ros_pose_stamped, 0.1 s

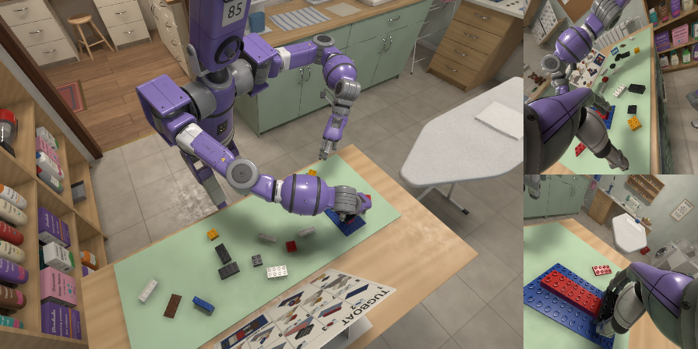R 616 97 919, 0 0 -100, 23 97 0, 58, tips 14 8 125, 24 80 125, 6 80 125, -10 43 56. L 400 226 1000, 0 0 -100, -38 93 0, 88, tips 15 5 125, 23 -98 126, 6 -98 125, -10 -40 66. Base. Camera 733 -429 1729, -45 42 -79, 71 71 -3
right_pose: {position: {x: 0.6158, y: 0.0974, z: 0.9191}, orientation: {x: 0.117, y: 0.993, z: 0.001, w: 0.001}}
right_gripper: {position: 0.0576}
right_thumb: {thumb_x: 0.0144, thumb_y: 0.0076, thumb_z: 0.1246}
right_index: {index_x: 0.0236, index_y: 0.0800, index_z: 0.1254}
right_middle: {middle_x: 0.0060, middle_y: 0.0804, middle_z: 0.1251}
right_ring: {ring_x: -0.0098, ring_y: 0.0433, ring_z: 0.0558}
left_pose: {position: {x: 0.3996, y: 0.2262, z: 0.9997}, orientation: {x: 0.193, y: -0.981, z: 0.001, w: 0.001}}
left_gripper: {position: 0.0884}
left_thumb: {thumb_x: 0.0147, thumb_y: 0.0050, thumb_z: 0.1245}
left_index: {index_x: 0.0233, index_y: -0.0984, index_z: 0.1259}
left_middle: {middle_x: 0.0062, middle_y: -0.0983, middle_z: 0.1253}
left_ring: {ring_x: -0.0100, ring_y: -0.0405, ring_z: 0.0656}
base: {forward: 0.0000, left: 0.0000, turn_left: 0.000}

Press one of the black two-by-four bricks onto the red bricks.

right_pose: {position: {x: 0.6148, y: 0.0939, z: 0.9191}, orientation: {x: 0.118, y: 0.993, z: 0.000, w: 0.001}}
right_gripper: {position: 0.0429}
right_thumb: {thumb_x: 0.0169, thumb_y: 0.0390, thumb_z: 0.1196}
right_index: {index_x: 0.0224, index_y: 0.0640, index_z: 0.1232}
right_middle: {middle_x: 0.0056, middle_y: 0.0644, middle_z: 0.1211}
right_ring: {ring_x: -0.0098, ring_y: 0.0434, ring_z: 0.0558}
left_pose: {position: {x: 0.3996, y: 0.2260, z: 0.9998}, orientation: {x: 0.193, y: -0.981, z: 0.001, w: 0.001}}
left_gripper: {position: 0.0880}
left_thumb: {thumb_x: 0.0148, thumb_y: 0.0049, thumb_z: 0.1245}
left_index: {index_x: 0.0232, index_y: -0.0978, index_z: 0.1258}
left_middle: {middle_x: 0.0059, middle_y: -0.0980, middle_z: 0.1252}
left_ring: {ring_x: -0.0100, ring_y: -0.0404, ring_z: 0.0651}
